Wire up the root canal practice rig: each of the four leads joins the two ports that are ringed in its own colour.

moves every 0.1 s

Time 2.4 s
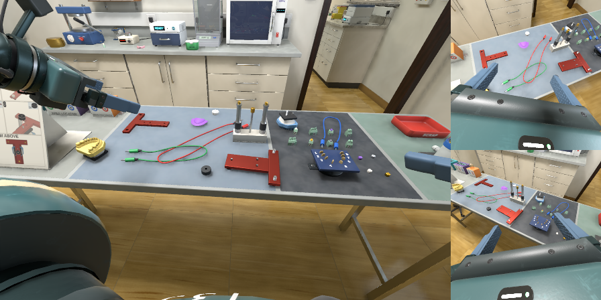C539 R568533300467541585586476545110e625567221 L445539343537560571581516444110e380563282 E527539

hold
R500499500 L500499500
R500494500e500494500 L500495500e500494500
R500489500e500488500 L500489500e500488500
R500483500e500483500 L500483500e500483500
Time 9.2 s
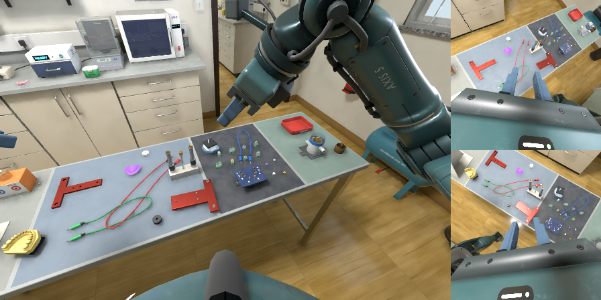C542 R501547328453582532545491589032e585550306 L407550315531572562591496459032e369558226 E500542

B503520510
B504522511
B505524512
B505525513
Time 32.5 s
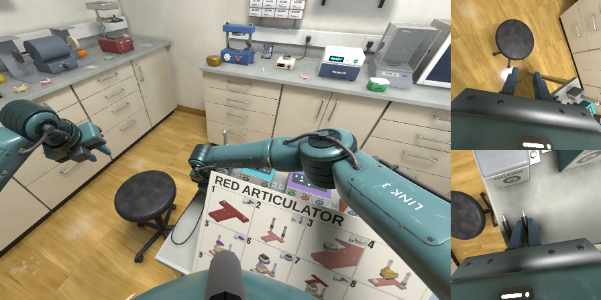C542 R490641354508598520591501458011e544557309 L410594351497587550588478543032e383580263 E500542

R504484497500500502500 L522510501499506501500
R505477496500500505500 L536516502499511502500
R507476493500501508500e529480506 L545519502499515503500
R509478492500501510500 L550521503499517504500
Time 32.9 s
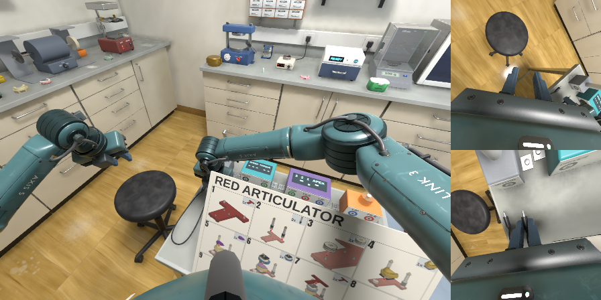C542 R492632351500598521590509457010e553550311 L425601352502588548594482528032e387584266 E500542

R510483491500501510500 L552520503499518505500
R510489490499500510500 L551519503499519505500
R510493489499500511500 L549518502499519504500
R510496489500500511500 L548518502499519504500
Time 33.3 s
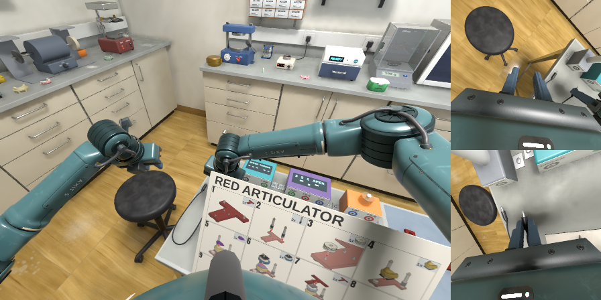C542 R497627347485597521587523457010e568547311 L447610353509589545599489501032e396588273 E500542

R511498489500501512500 L549518502500519504500
R511500489500500512500 L548518502501519504500
R510500489500500511500 L548519502501519504500
R509500489501499511500 L546520502501518504500
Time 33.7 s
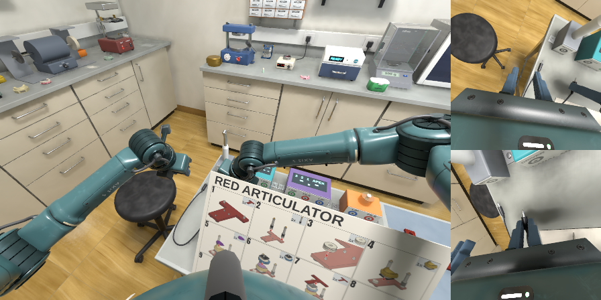C542 R501627342470593522582537457010e581548308 L467618354515589543596496474032e406590280 E500542

R509499490501499510500 L543522502501517504500
R508500492500500508500 L532521501501513503500
R505500495500500505500 L520518501501508502500e514507501
L508511500
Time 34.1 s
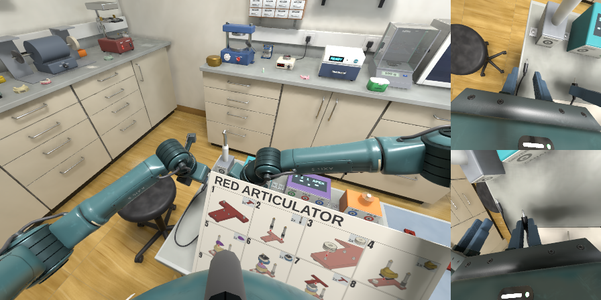C542 R504627340460589522578546458010e590550304 L479626355518589541591500458032e414593283 E500542

hold
L500500500
R500500500 L500500500
L500501500500500500492
L500508501
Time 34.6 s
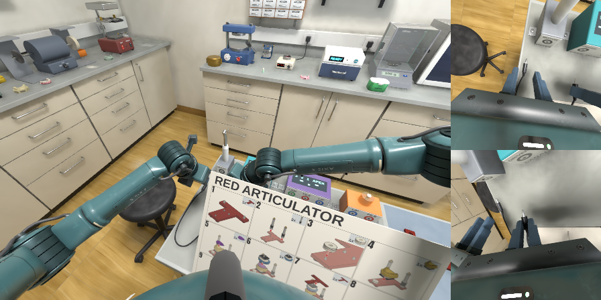C542 R504627340460589522578546458010e591550304 L479627355518589541591500459026e415593283 E500542

L501517503500499500500
L502523504
L502524504500499500500
L502521504500499500500
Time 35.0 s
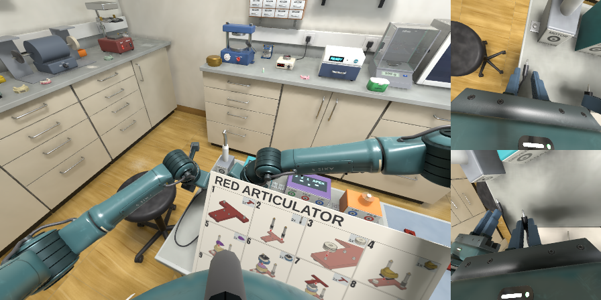C542 R504627340460589522578546458010e591550304 L480635356518589541591500460024e417595282 E500542

L502517503
L501512502
L500509501
L500507501
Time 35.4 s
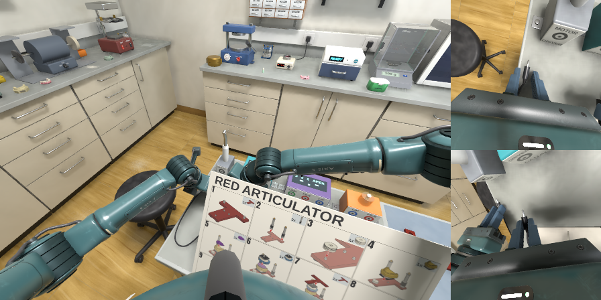C542 R504627340460589522578546458010e591550304 L480641357518589541592500460024e418596281 E500542

L501506501
L501504501
hold
hold
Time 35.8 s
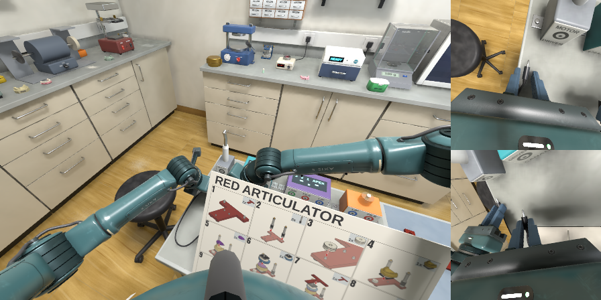C542 R504627340460589522578546458010e591550304 L480641358518589541592500460023e419597281 E500542

L500503501500500500477
L500502501
hold
hold
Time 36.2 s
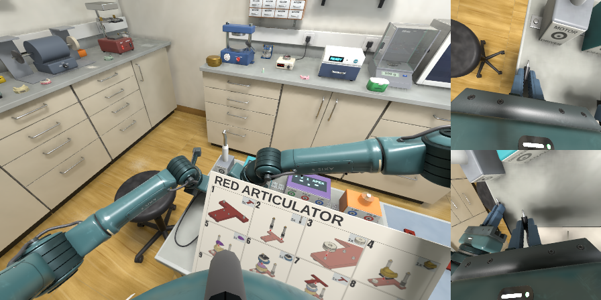C542 R504627340460589522578546458010e591550304 L481641358518589541592500460011e418597281 E500542

hold
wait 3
R502503501501500499500 L499493501
R504505502503500498500 L500484500499499499500
R507508503506501496500 L504475499498500496500
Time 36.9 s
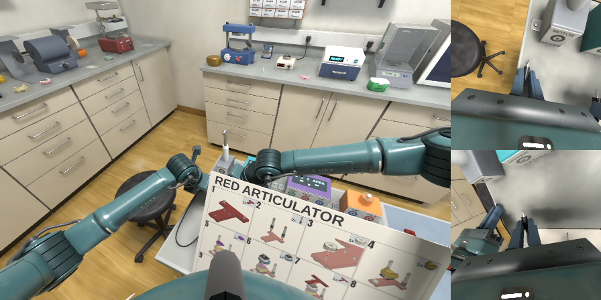C542 R505628340461589524579545459010e591551303 L481638357518589541592499460011e418596282 E500542

R509509503508501495500 L508474496497500494500
R509509503508501495500e499502500 L513482494496500490500
R508508503507501496500 L517494492494500487500
R505507503506501497500 L517504493495501488500
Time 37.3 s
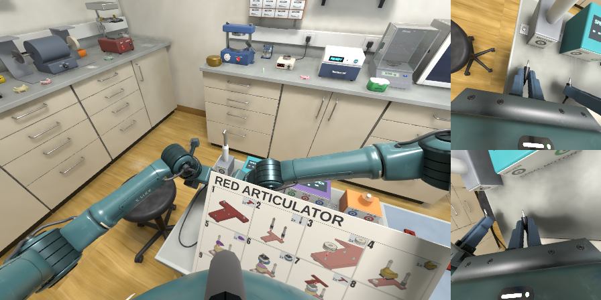C542 R508631341468588534582544462010e591552303 L485631355531588536591484461011e418596282 E500542

R503508501503500498500 L513509494497501492500
R501505500502500499500 L507507496
hold
R500500500500500500500 L500500500500500500500
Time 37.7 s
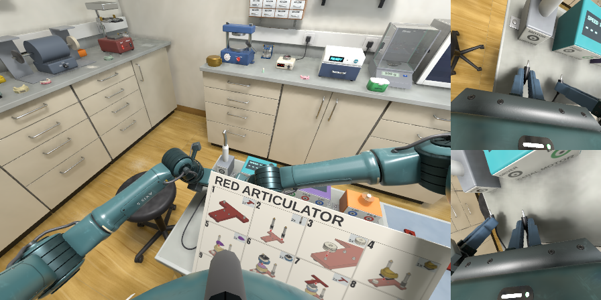C542 R509634342470588538582544464010e591554303 L489633354537587533589477461011e419597280 E500542

hold
hold
hold
R505499509 L503500507
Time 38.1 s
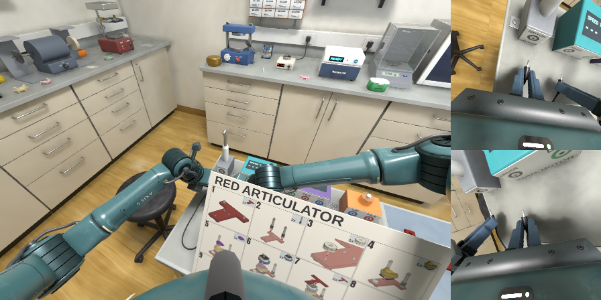C542 R509634342470588537582544464010e591554303 L489633354537587533589477461011e419597280 E500542

R510499518 L506500514
R513499523 L508500518
R512499523e499493502 L508500517
R509499520 L507499515
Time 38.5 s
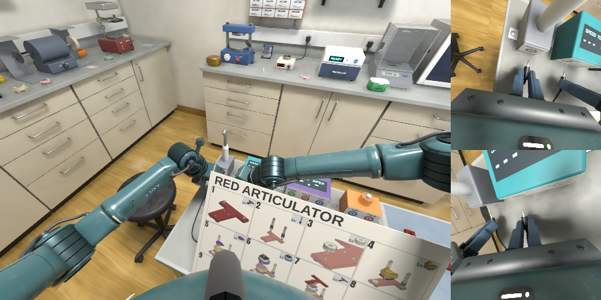C542 R514633350470588537582544463010e591552303 L492633360537587533589477461011e424595285 E500542

R506500515 L505500512
R505501510 L504500509
R504500508 L503500507
R503500507 L503499507
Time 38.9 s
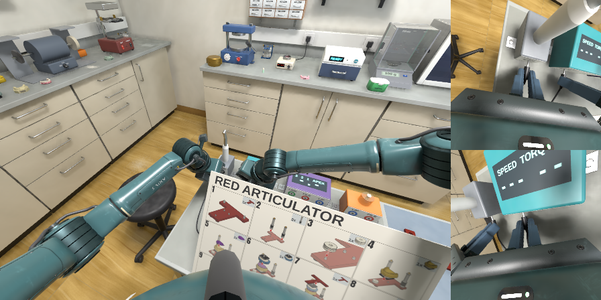C542 R516633355470588537582544464010e591551304 L494633364537587532589477461011e427594288 E500542

R504500507 L503500508
R503500506 L502501506
hold
hold
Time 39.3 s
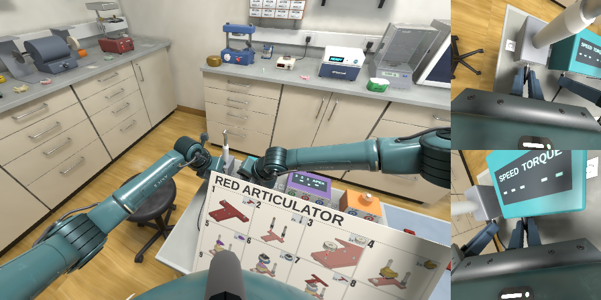C542 R516633357469588537582544464010e591551304 L494633366537587532589477461011e428593289 E500542

R504500507 L503501507
R505500512 L505501512
R507500516 L506501516
R507500518 L507501517
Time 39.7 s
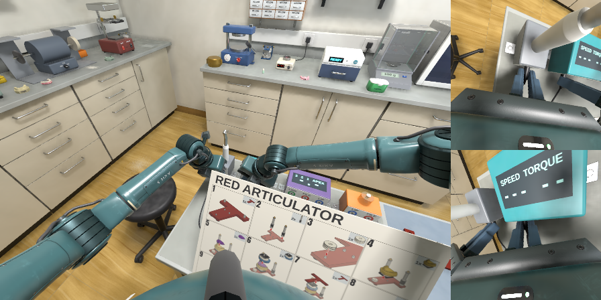C542 R517633359469588536582544464011e590551305 L495633368537587532589477461011e431592292 E500542

R507500517 L506501516
R506500516 L506501515
R504500510 L503501509
R501500505e501496500 L501500504
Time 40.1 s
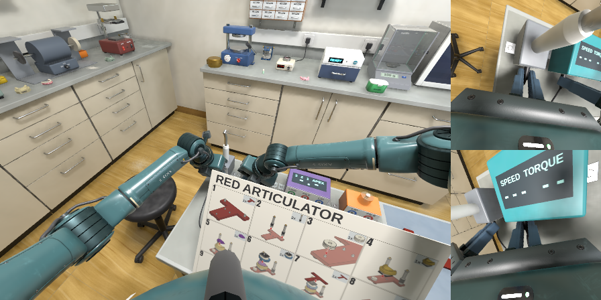C542 R517633359469588535582543464010e590551305 L495633368536588530589477461011e431591292 E500542

R500500501 L500500501
R500500499 L499500499
R500499499 L499500499
hold
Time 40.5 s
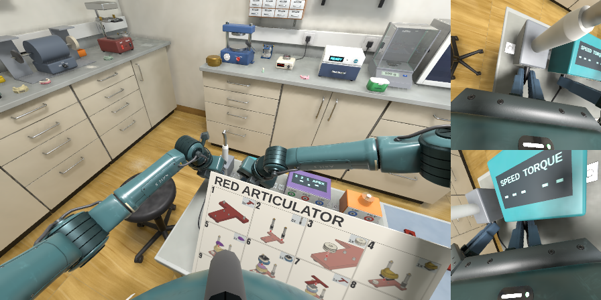C542 R517633357470588537582544464010e590550304 L495633366537587533589477461011e429592289 E500542

hold
R500499499500500500521 L499500499500500500521
hold
hold
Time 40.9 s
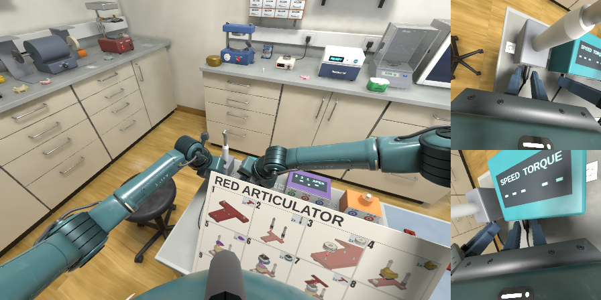C542 R517633357470588537582544464026e590550304 L495633366537587532589477461026e429592289 E500542

hold
hold
hold
R500495499 L500494498
